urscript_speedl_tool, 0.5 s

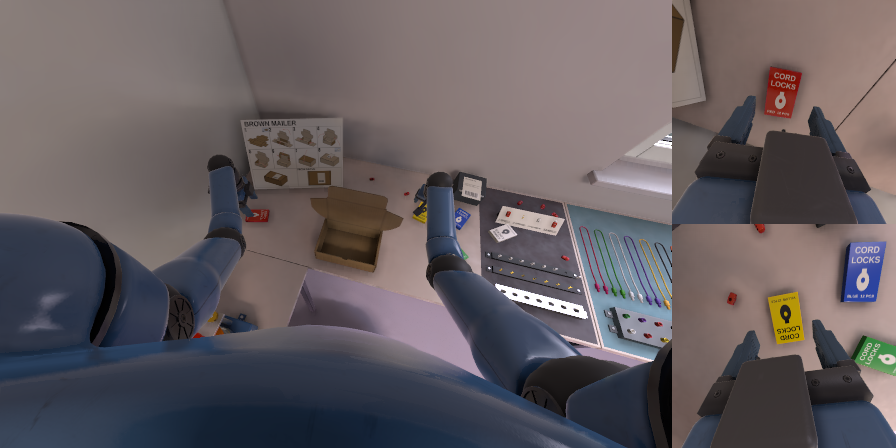R 372 777 551, 20 93 31, 84 0 -54, 77. L -345 779 544, 14 99 0, 1 0 -100, 77. Base. Camera 871, 0 86 51, 100 0 0

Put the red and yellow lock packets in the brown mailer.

speedl(in_tool([-0.013, 0.000, 0.032, 0.00, 0.00, 0.00]), a=5) # right
rq_move(45) # right
speedl(in_tool([-0.005, 0.000, 0.034, 0.00, 0.00, 0.00]), a=5) # left
rq_move(46) # left
set_base([0.000, 0.000, 0.000])
